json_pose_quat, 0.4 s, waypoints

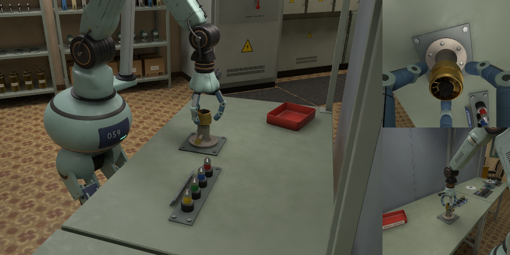R 406 74 104, 0 0 -100, 91 -41 0, 62, tips 0 -39 147, 34 20 146, -34 19 147. Base. Camera 1040 -801 546, -56 72 -41, 79 62 0
{"arm": {"position": [0.406, 0.074, 0.104], "rotation": [0.001, 0.840, 0.543, 0.000], "gripper": 0.062, "thumb": [0.000, -0.039, 0.147], "index": [0.034, 0.020, 0.146], "middle": [-0.034, 0.019, 0.147]}, "base": [0.000, 0.000, 0.000]}

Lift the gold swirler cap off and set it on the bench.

{"arm": {"rotation": [0.001, 0.982, 0.191, 0.000], "gripper": 0.031, "thumb": [0.000, -0.026, 0.147], "index": [0.023, 0.013, 0.147], "middle": [-0.023, 0.013, 0.147]}}
